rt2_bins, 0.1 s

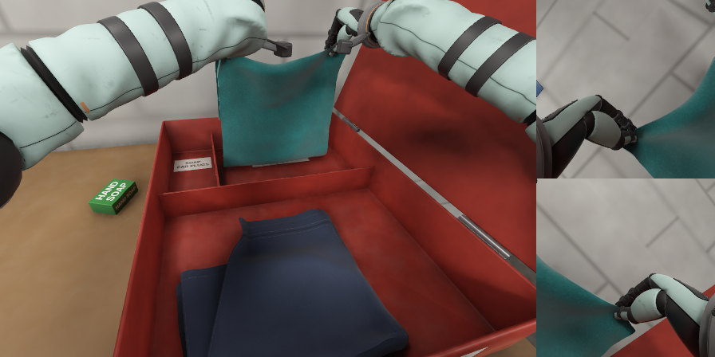R 845 -204 1105, 66 11 -75, 73 13 67, 0, tips 13 33 105, 19 44 106, 4 43 106. L 808 13 1104, 66 11 -74, -74 -9 -67, 0, tips 12 -31 105, 18 -40 105, 3 -41 106. Base. Head -6 17. Camera 277 -10 1194, 79 -10 -61, -9 -99 4

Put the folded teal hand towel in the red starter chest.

0 128 127 127 126 135 128 255 128 128 128 128 128 128 128 128 128 127 127 127 127 135 128 255 128 128 128 128 128 128 128 128 128 128 128 128 128 128
